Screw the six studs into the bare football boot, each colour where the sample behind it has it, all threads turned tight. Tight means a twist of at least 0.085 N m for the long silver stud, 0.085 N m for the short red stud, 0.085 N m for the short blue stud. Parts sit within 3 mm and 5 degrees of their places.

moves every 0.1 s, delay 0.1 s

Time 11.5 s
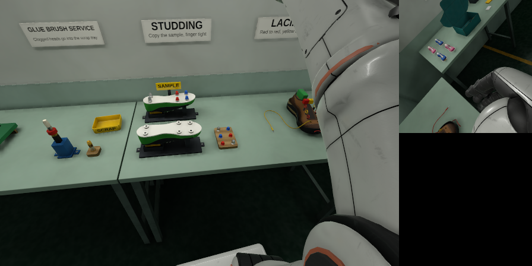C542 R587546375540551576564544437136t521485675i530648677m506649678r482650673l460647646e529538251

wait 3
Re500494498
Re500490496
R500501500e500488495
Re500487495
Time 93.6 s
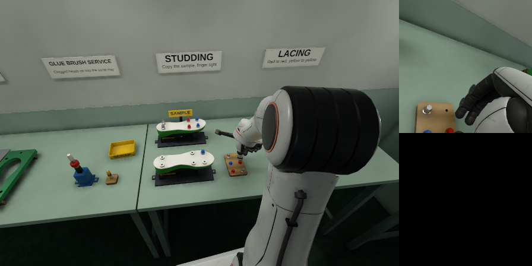C542 R551674400500600500545500589021t521545676i534588678m509588678r486557594l470555585e533541292

R500499500
hold
R500500500
R500505499500498500500
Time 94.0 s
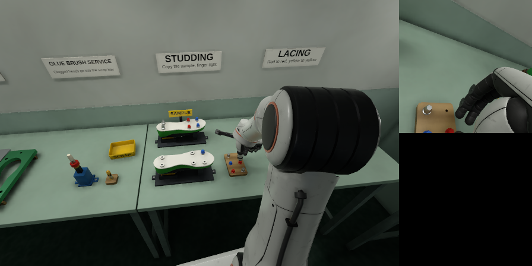C542 R551674400500600500545500589021t521545676i534588678m509588678r486557594l470555585e533541292

R500511499500497500500
R501519500500496500500
R501523500500495500500
R500519499
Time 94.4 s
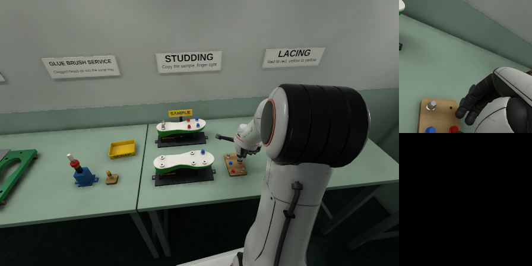C542 R551682401500600499540500592021t521545676i534588678m509588678r486557594l470555585e534543298

R499511499
R500506499
R500503499
R500501499
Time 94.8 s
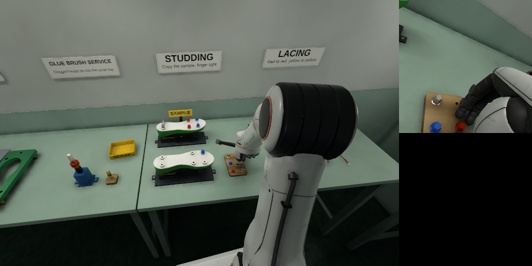C542 R551685401500600500539500592021t521545676i534587678m509588678r486557594l470555585e534544300

hold
Ri500501500
Rt501499501
hold
R501500499
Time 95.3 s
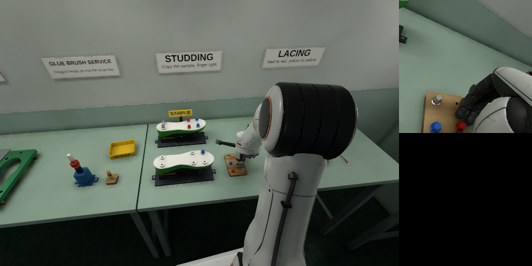C542 R551685401500600500539500592021t521546676i534588678m509588678r486557594l470555585e534544301

Rt501502500i500498500m500497500
R500499500t500505500i500495500m500495500
hold
Rt500505500i500495500m500495500
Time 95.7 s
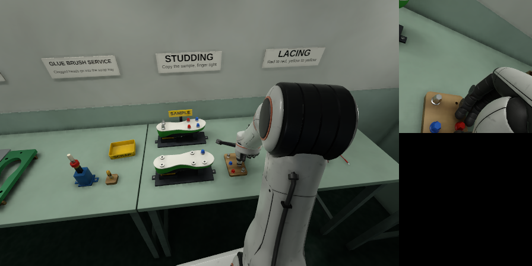C542 R551685401500600500539500592014t521549677i534584678m508583678r486557594l470555585e534544300

Rt500505500i500495500m500495500
Rt500505500i500495500m500495500
Rt500506500i500495500m500495500
Rt500502499i500495500m500499500
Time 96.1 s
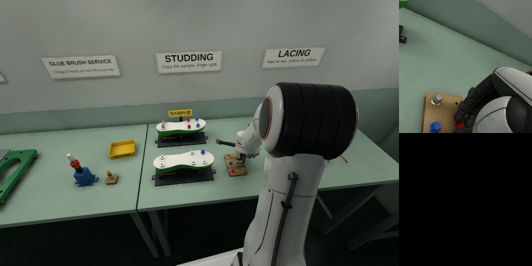C542 R551685401500600500539500592006t522551678i534579678m509579679r486557594l470555585e534544300

Rt500504499m500499499
Rt500507498i499498499m500497498r500501498l500500498
R500500499i499500499r500500496l501500496
Rr500500496
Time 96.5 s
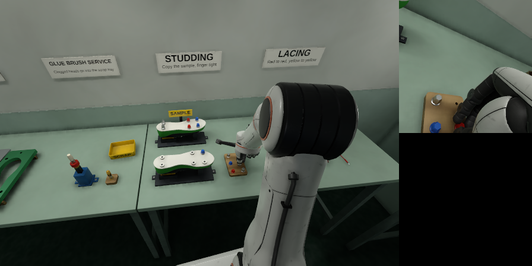C542 R551685401500600500539500592005t521552677i534577678m509579678r486557592l470556583e534544300

Ri499499499r500500496l501501496
Ri499498499r500501496
hold
Rr500501498l500501498
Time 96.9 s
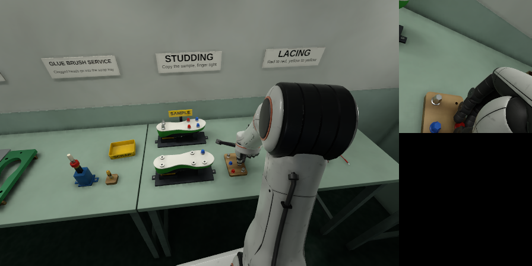C542 R551685401500600500539500592005t522552677i533578678m509579678r486558587l470557579e534544300

R500499500
R500497500
R500495500
R500493500
